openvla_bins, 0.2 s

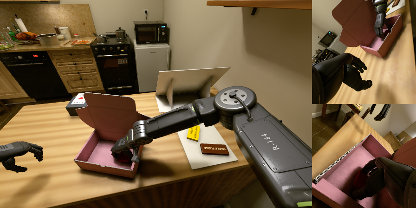R -144 234 556, 0 78 63, -98 -11 13, 60, tips 13 1 105, 18 74 106, 4 74 105, -10 74 102, -24 73 92. L -426 203 429, 0 78 63, -52 54 -66, 30, tips 12 -18 104, 18 -61 106, 3 -61 105, -10 -61 103, -23 -63 91. Base. Head -4 39. Camera 1394, 0 -78 -63

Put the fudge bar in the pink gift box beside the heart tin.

128 128 128 128 128 128 184 128 129 128 128 128 128 128 128 128 128 128 128 128 128 128 128 128 128 128 128 128 96 128 128 128 128 128 128 128 128 128 128 128 128 128 128 128 128 128 128 128 128
